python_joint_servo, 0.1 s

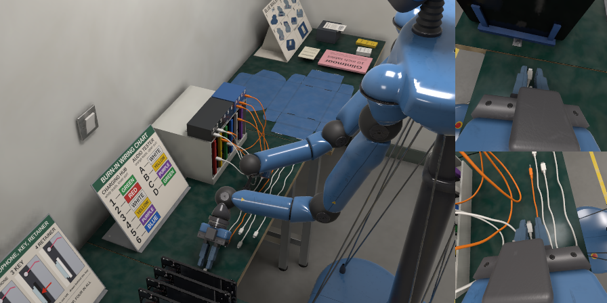R joints -38 30 52 -37 -110 123, 496 -52 31, 1 -72 -70, -100 -1 0, 18. L joints 9 12 78 -50 -84 84, 503 452 33, 0 77 -64, 100 0 0, 18. Torso joints 677. Base. Camera -48 1467 1395, 33 -71 -62, -91 -41 -1
right.servo_j([-0.664, 0.530, 0.907, -0.652, -1.914, 2.148])
right.gripper.move(0.018)
left.servo_j([0.155, 0.208, 1.365, -0.866, -1.459, 1.471])
left.gripper.move(0.018)
torso.move(0.677)
base.move(0.000, 0.000, 0.000)

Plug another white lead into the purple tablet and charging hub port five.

right.servo_j([-0.674, 0.616, 0.708, -0.677, -1.866, 2.211])
left.servo_j([0.155, 0.208, 1.331, -0.868, -1.430, 1.492])
